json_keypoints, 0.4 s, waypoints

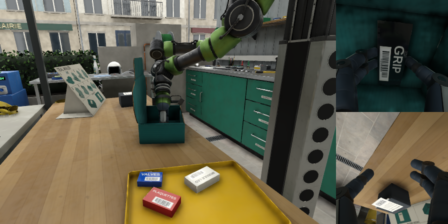R 486 -336 123, 14 -12 -98, 50 87 -4, 65, tips 0 -42 146, 12 41 147, -12 40 146. L 475 31 23, 0 0 -100, 5 100 0, 45, tips 0 30 145, 12 -31 147, -12 -31 147. Base. Camera 491 754 316, -5 -96 -29, -100 5 -2
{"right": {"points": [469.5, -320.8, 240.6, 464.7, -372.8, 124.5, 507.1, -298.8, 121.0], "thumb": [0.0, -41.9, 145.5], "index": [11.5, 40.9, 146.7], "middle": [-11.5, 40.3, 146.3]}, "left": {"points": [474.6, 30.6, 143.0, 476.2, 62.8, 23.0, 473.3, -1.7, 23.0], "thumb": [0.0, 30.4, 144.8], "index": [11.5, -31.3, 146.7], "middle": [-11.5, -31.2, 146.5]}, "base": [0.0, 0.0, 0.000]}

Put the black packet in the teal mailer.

{"right": {"points": [469.4, -320.8, 240.6, 464.6, -372.9, 124.5, 507.0, -298.9, 120.9], "thumb": [0.0, -42.0, 145.5], "index": [11.5, 41.4, 146.5], "middle": [-11.5, 40.6, 146.4]}, "left": {"points": [474.2, 32.1, 142.9, 475.6, 57.0, 22.9, 473.3, 7.1, 22.9], "thumb": [0.0, 21.2, 142.4], "index": [11.5, -22.6, 145.3], "middle": [-11.5, -22.6, 145.4]}, "base": [0.0, -0.1, 0.000]}
